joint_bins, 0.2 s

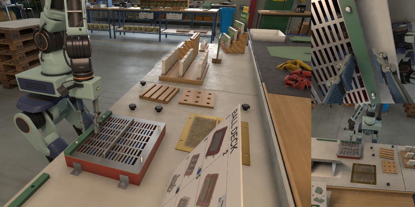R joints 7 27 -33 125 25 34 32, 342 -228 71, 0 -1 -100, -100 -1 0, 36. Torso joints 339. Base. Camera 767 -768 500, -28 84 -46, 95 32 0

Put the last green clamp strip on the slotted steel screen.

123 121 122 127 120 136 134 66 128 128 128 128
